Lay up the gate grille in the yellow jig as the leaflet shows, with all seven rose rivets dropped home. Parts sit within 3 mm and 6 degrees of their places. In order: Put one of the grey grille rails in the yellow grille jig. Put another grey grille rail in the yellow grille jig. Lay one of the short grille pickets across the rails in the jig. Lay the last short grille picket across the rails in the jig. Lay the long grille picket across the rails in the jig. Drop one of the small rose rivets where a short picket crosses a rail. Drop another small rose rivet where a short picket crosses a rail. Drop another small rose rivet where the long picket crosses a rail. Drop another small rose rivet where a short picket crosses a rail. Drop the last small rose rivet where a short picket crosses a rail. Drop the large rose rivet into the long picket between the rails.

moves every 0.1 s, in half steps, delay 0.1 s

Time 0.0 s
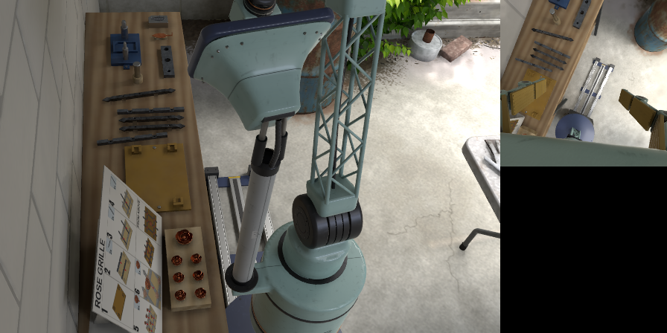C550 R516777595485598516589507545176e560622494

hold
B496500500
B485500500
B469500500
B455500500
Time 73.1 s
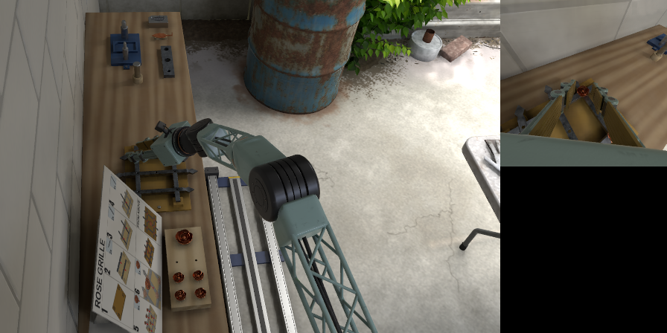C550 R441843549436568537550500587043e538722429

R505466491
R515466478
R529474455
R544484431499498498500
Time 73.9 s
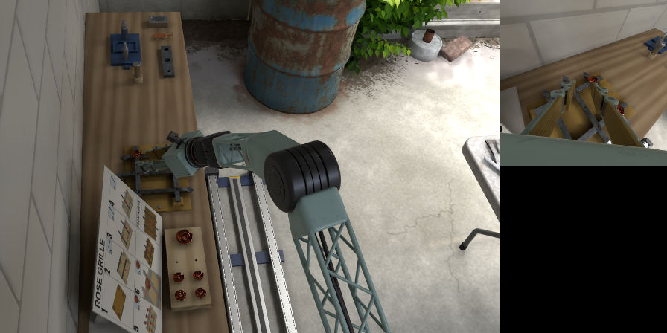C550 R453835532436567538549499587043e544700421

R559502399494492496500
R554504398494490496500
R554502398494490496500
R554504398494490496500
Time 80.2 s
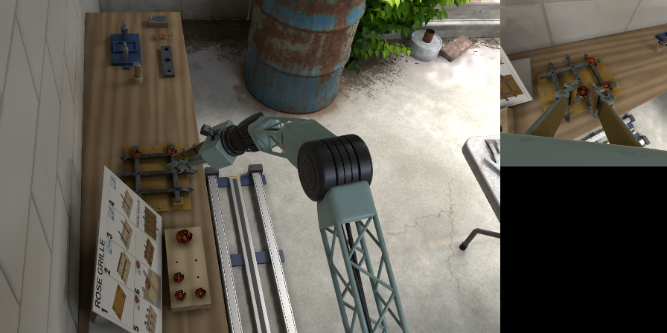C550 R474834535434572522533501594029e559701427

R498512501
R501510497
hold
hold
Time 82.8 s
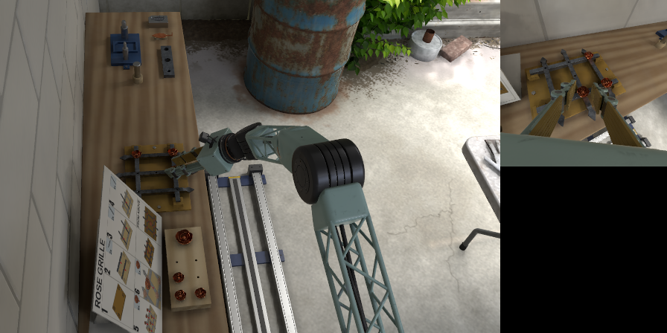C550 R473843536434571524534500594043e558707430

R502464484
R505470465
R507482434
R509490409
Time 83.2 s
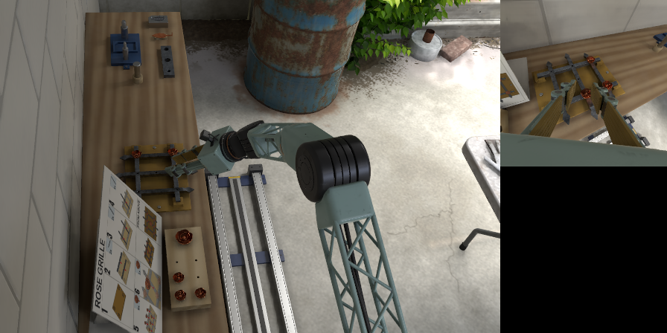C550 R474837531434571525535500594043e558701427

R511496393500498500500
R511500389498498501500
R510500387498498501500
R509502385
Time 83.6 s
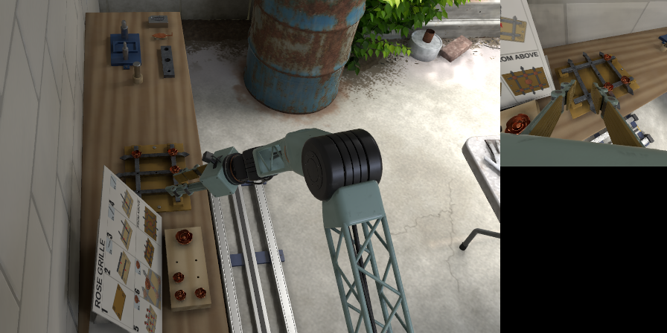C550 R477836510433569526536499593043e559687418

R510502387
R510502387496496502500
R510502387
R511504384
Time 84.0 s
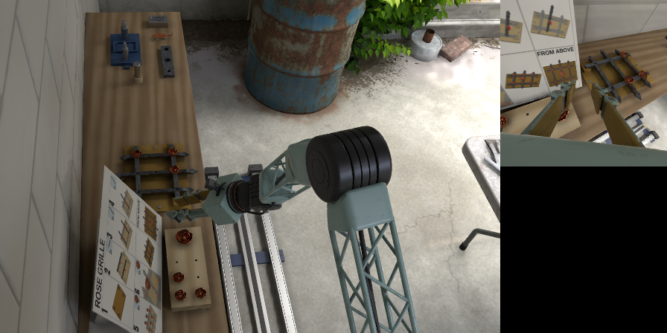C550 R480836487432568527536498593043e558676410

R509502385
R509502385496496502500
R508502386
R510502387
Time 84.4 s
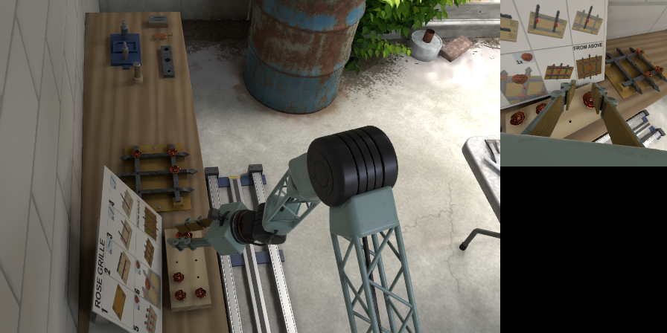C550 R482836464432568527536498593043e557669402

R508504392
R508508403496496502500
R505514430
R502514460
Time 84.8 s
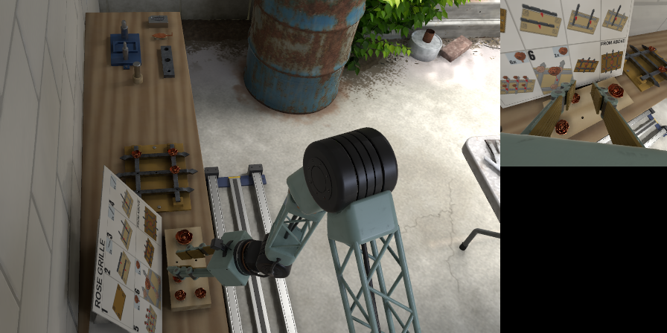C550 R485837443431567527535499594043e554664397

R498512481
R499508492
hold
R500502500
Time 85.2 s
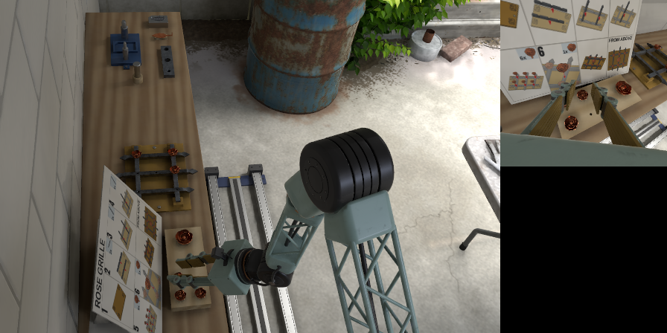C550 R485838439431567526535500594043e553665397

hold
hold
R500514500
R500528500
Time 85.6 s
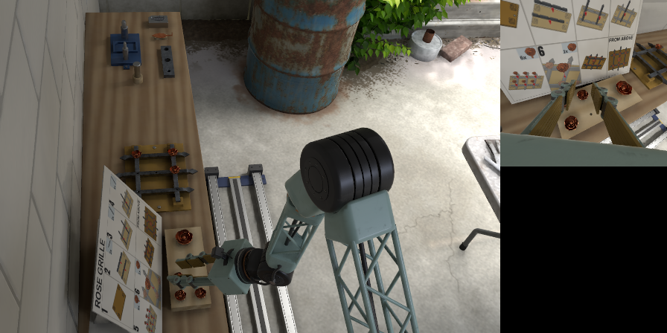C550 R485839439431568525534500594043e553665397

R500532500
R500522500
R500512500
R500506500
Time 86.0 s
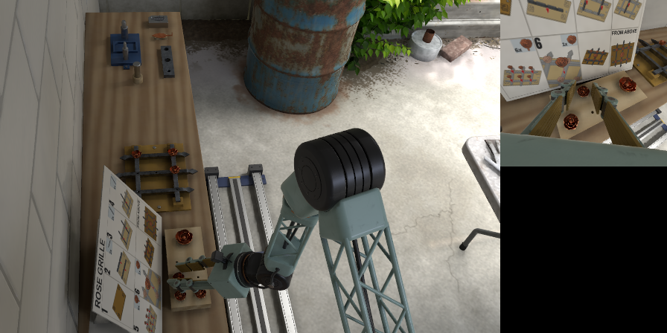C550 R485844439431568525534500594043e552670401

hold
R500500500500500500460
R500500500500500500490
R500500500500500500490
R500500500500500500490
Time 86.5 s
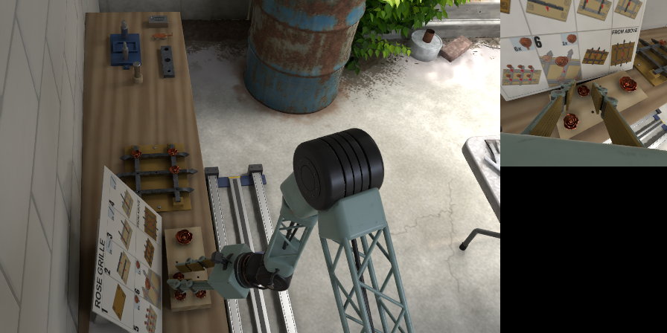C550 R485844439430567525534500594041e551671402

R500500500500500500468
hold
hold
hold
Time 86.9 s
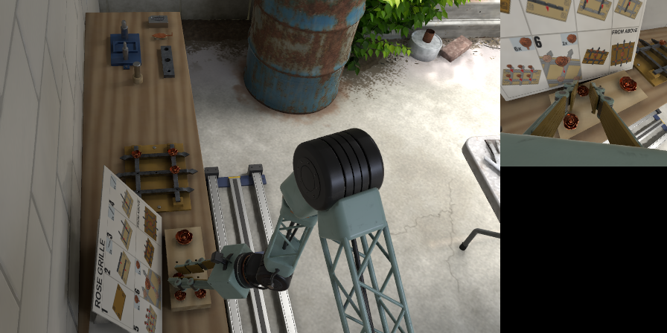C550 R485844439430567525534500594030e551671402

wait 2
R500486500
R501470502
R499454509
R494450522
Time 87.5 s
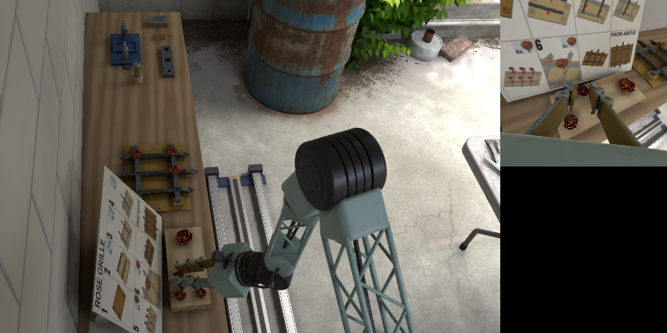C550 R485842439430567525534500594029e552668400

R488458553
R484472583
R478488605
R477494610
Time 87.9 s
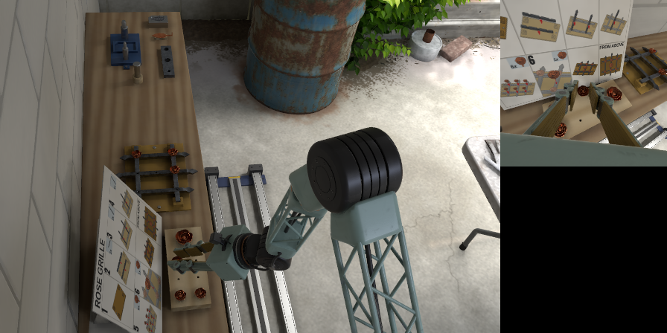C550 R483834449431568524534501594029e556663396

R475498613
R472500612
R469500611
R466498608
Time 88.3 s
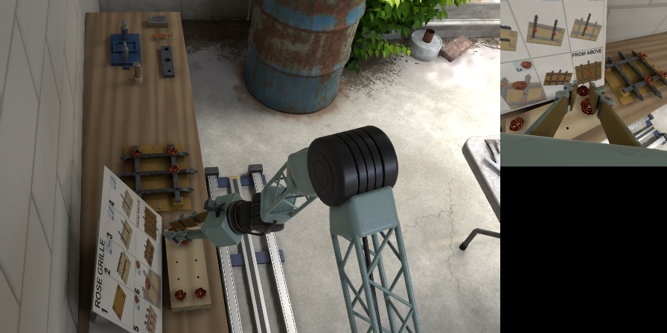C550 R478833472431568523533501595029e557670403

R461498606
R456500606
R451500604
R446498602
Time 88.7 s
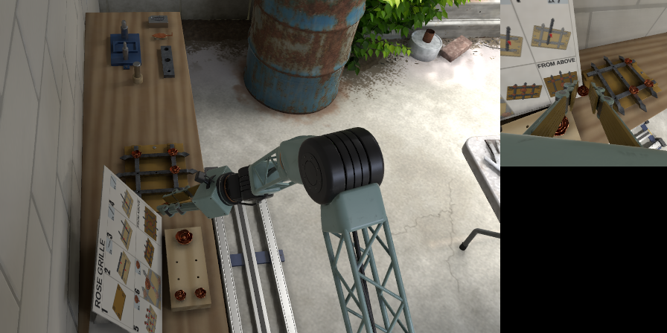C550 R470833494431569523533502595029e555679411

R437498597
R431498593
R426500591
R427502588
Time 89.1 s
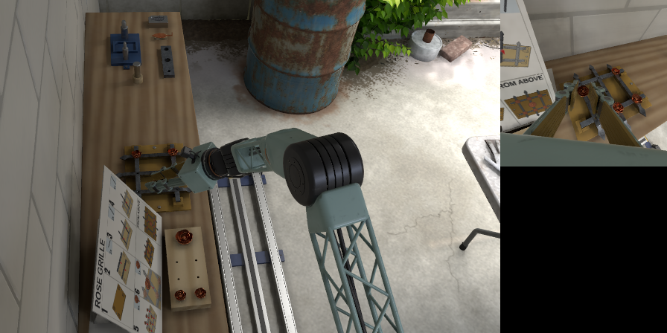C550 R458833514431569522533502595029e550691418

R436508573
R450512556
R468514531
R485516511
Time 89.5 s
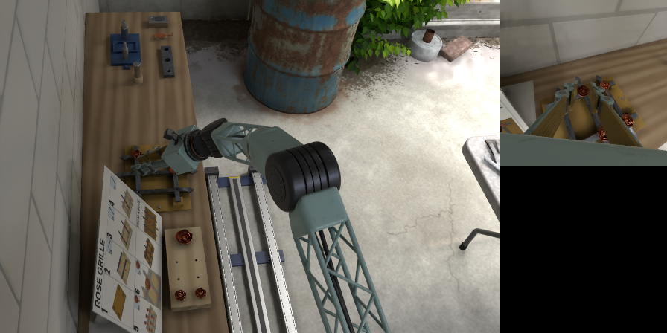C550 R446835530432569523533501594029e543705424

R496512500
R497510497
R498506496
R499504498
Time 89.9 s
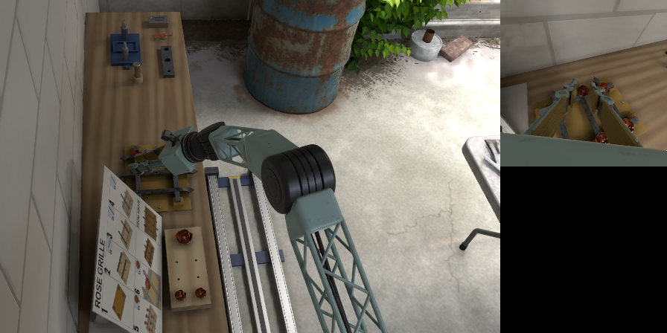C550 R444837531430567525534500594029e542708425

hold
hold
hold
R500502500
R500504500
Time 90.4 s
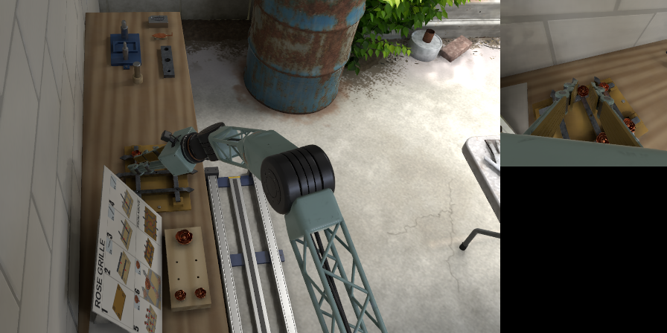C550 R444837531431567525534500594029e542708425

R500506500
R500510500
R500516500
R500520500
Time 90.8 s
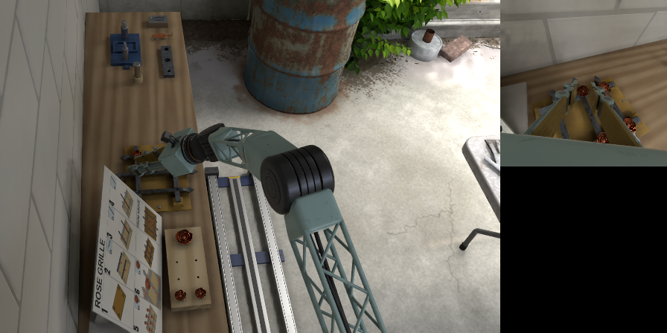C550 R444839531431568525534500594029e542709425

R500518500
R500516500
R500512500
hold
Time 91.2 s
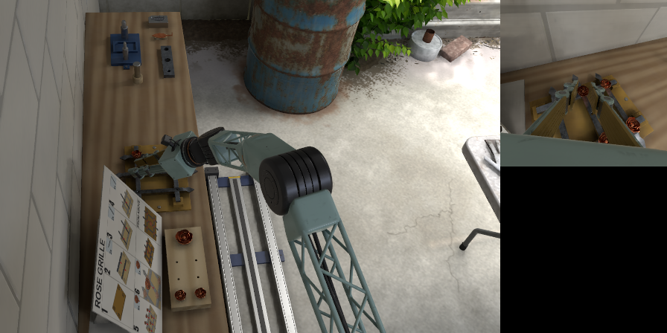C550 R444842531430567525534500594029e542712426

hold
hold
R500500500500500500513
hold
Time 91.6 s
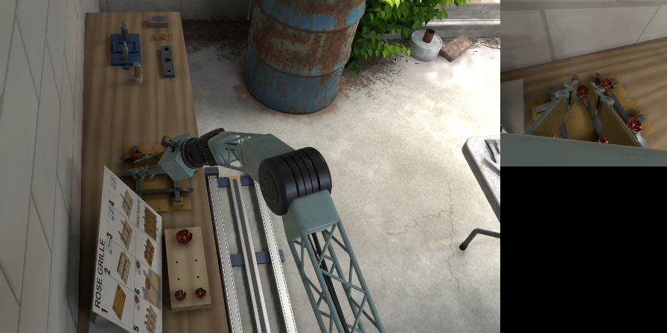C550 R444843531430567525534500594029e542712426

hold
hold
R500492500
R500478500
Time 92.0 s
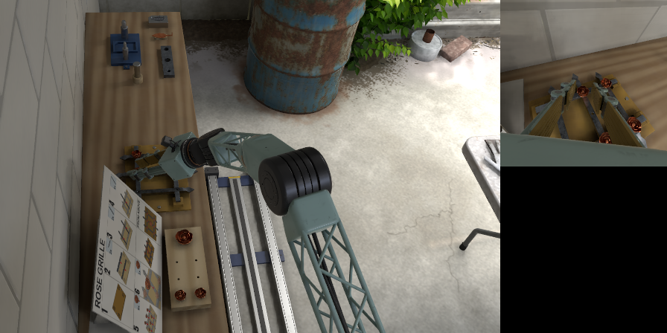C550 R444843531430567525534500594043e542712426

R506468493
R515468485
R531476467
R551486447499498498500
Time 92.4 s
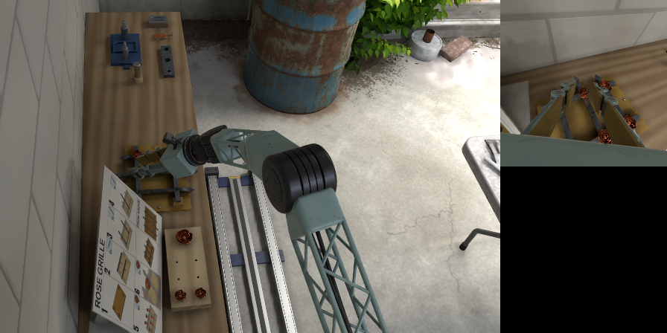C550 R446837529430567526534500594043e543707424

R566494430499496498500
R573496421497494499500
R572500415497494497500
R568502410497492497500
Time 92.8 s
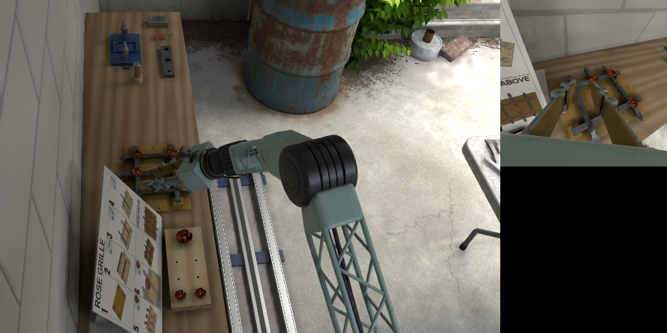C550 R460836515430567526533499594043e549694420

R562502406496490495500
R558502403494490496500
R555500400494490496500
R552502399495490498500
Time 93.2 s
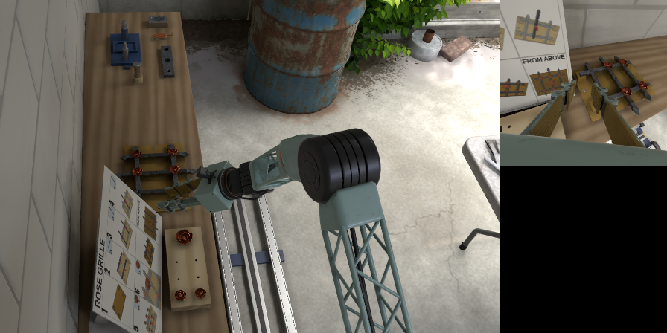C550 R473836496430568523530498595043e556683414

R547502397495490498500
R543502397495490498500
R540502396496490495500
R539502394496490495500
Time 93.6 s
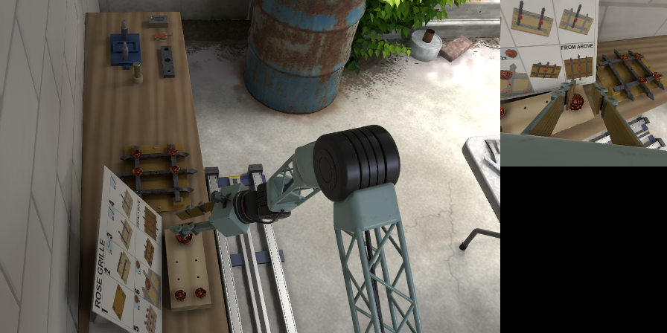C550 R483836475430569520526498597043e561674408

R537500393495490498500
R535502394495490498500
R535502394495490498500
R534500392495490498500
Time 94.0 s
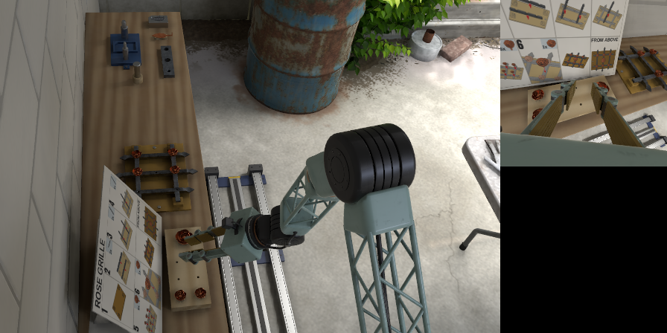C550 R492836454430570517522498598043e564666403

R536504395
R534506401
R525510422497494499500
R515514450
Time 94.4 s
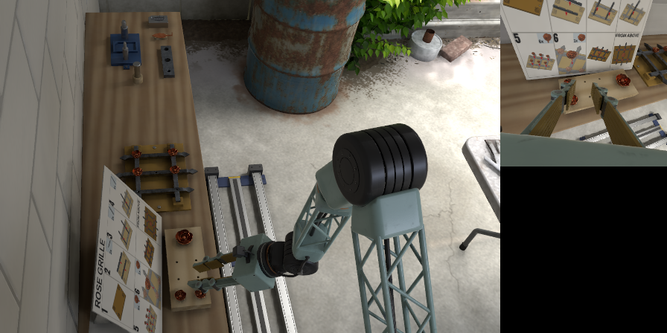C550 R499836433430570515519499598043e566661398

R507516475496496500500
R502510488
R500504496
R501502497
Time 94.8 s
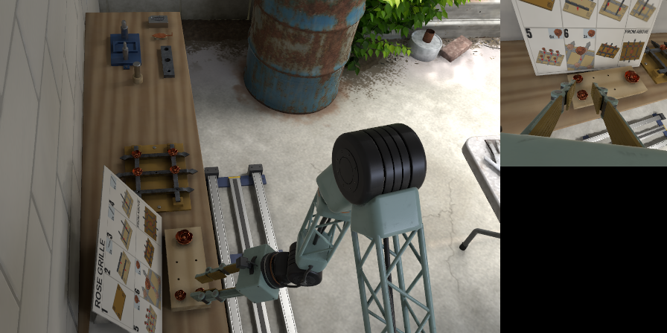C550 R501838428430570513518499598043e566662399

hold
hold
hold
R500514500
R503528501
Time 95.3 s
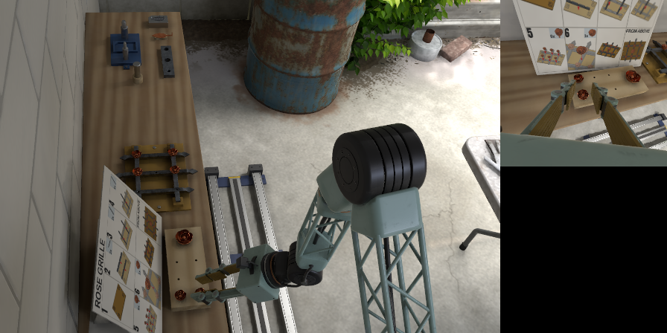C550 R501839428430571512517500598043e566662399

R503532501
R502522499
R500512500
hold
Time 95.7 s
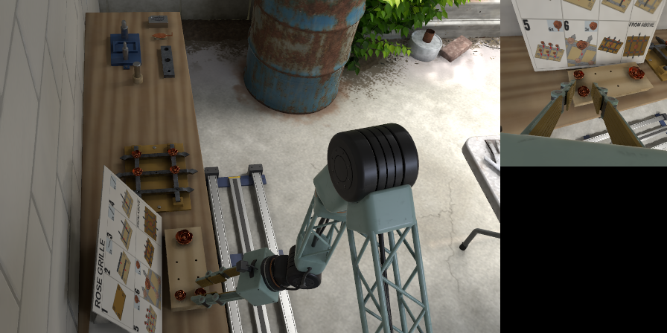C550 R501844428430571512517500599043e565667404

R500502500500500500490
R500502500500500500460
R500502500500500500490
R498502501499500498490
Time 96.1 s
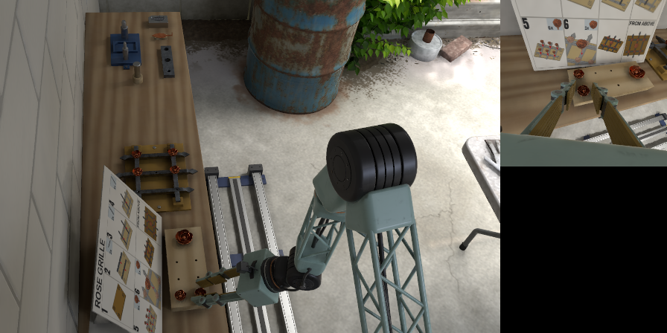C550 R501844428430570512517500598040e565668404

R497502499499500498469
hold
R500502500
hold
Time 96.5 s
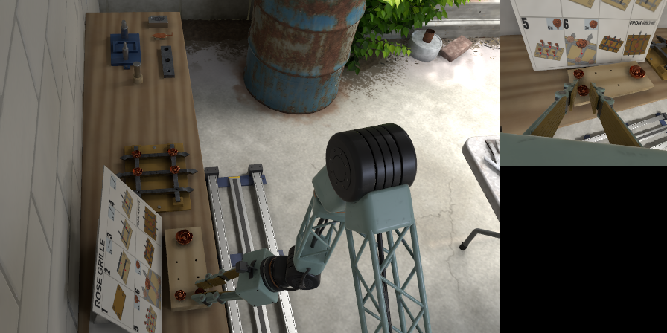C550 R501844428431571512518500598030e565667404

hold
hold
R500486500
R500470500
R498452510
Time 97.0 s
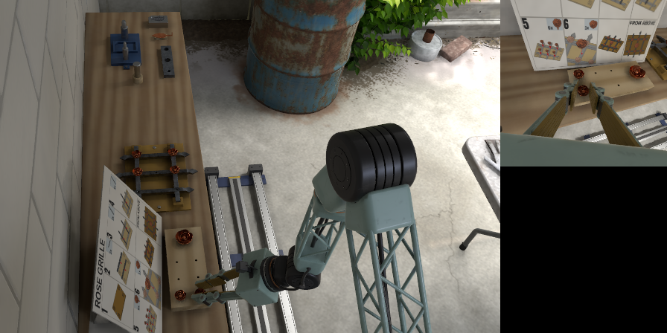C550 R501844428430571512517500598029e565667403

R493450525
R485458556
R478474586
R471488606
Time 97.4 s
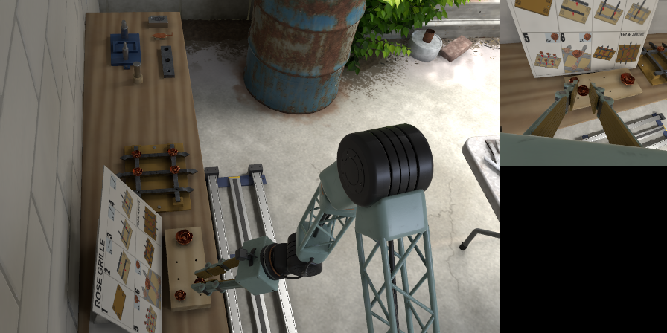C550 R500834433431571512518500598029e567659396

R472496612
R471498615
R471498615
R470498613505504502500
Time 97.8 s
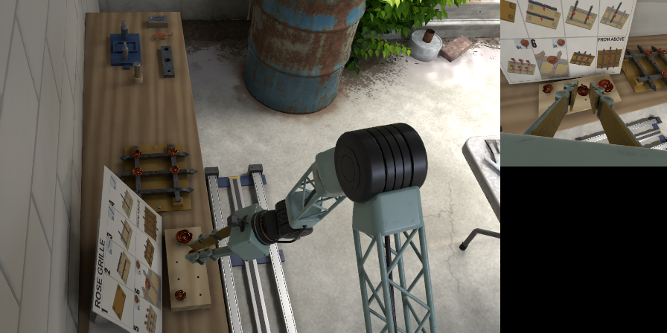C550 R494833456431572510516502599029e567664402

R470500613
R468500614
R471498615
R470498613
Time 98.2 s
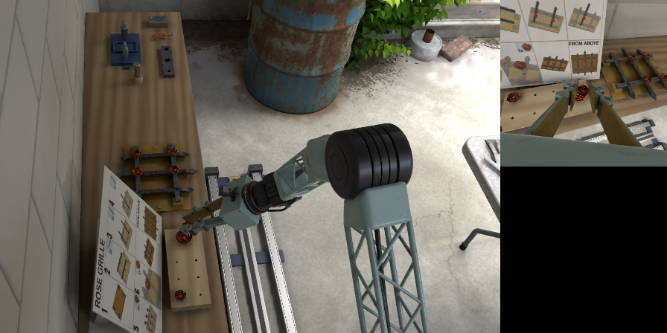C550 R487833479431572510516502599029e565673409

R470498613
R468500614
R469502611
R474506596
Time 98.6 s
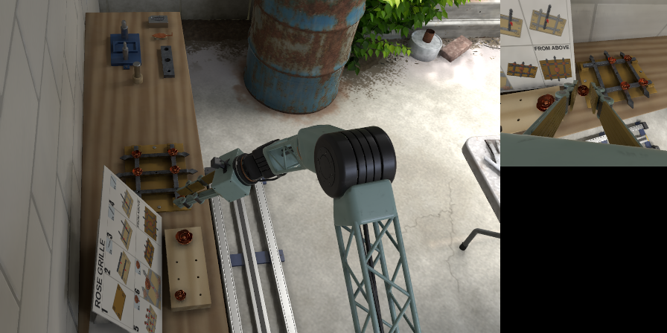C550 R481833502432572510516502599029e563684418

R478512575
R486516543
R494518516
R499512503
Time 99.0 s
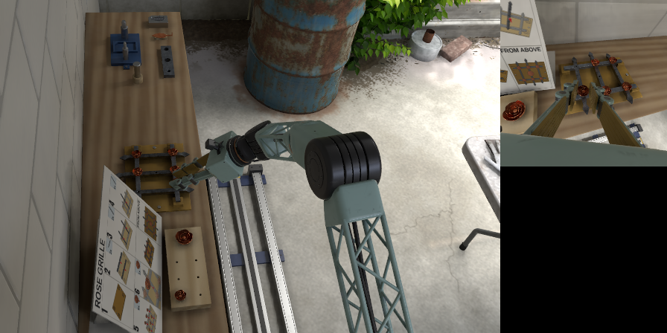C550 R477835518431572510516501599029e562695425

R500506500
R499504498
hold
R500502500
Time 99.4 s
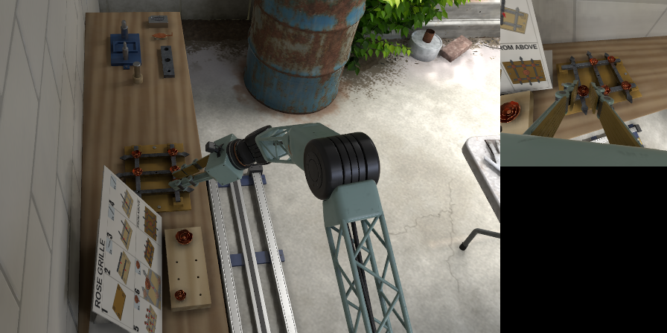C550 R477837518431571512518500598029e562696425

hold
R500500500
hold
hold
R500502500
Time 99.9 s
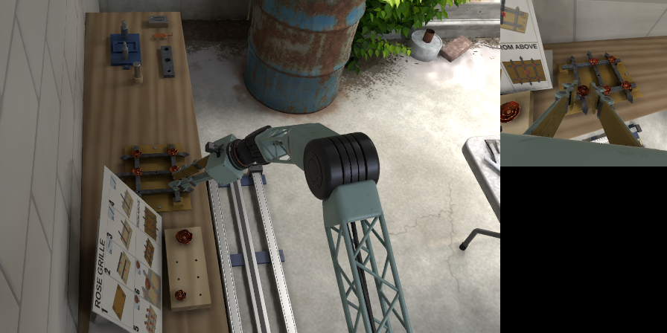C550 R477837518431571512518500598029e562696425

R502504499
R502508499
R500510500
R500516500
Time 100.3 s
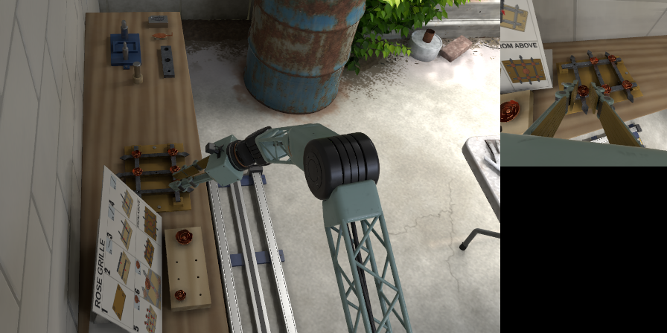C550 R477838518431571512518500598029e562697426

R500520500
R500522500
R500520500
hold
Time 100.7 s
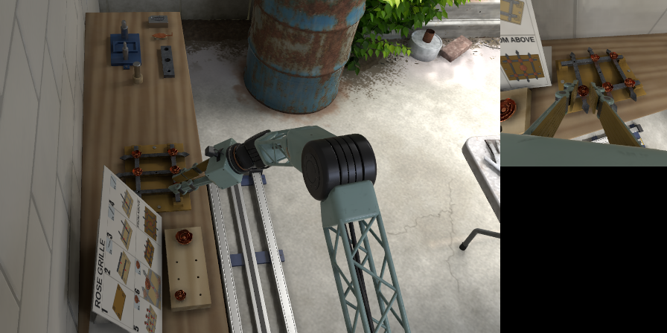C550 R477842518431571512517500598029e561699427

hold
hold
hold
R500500500500500500513
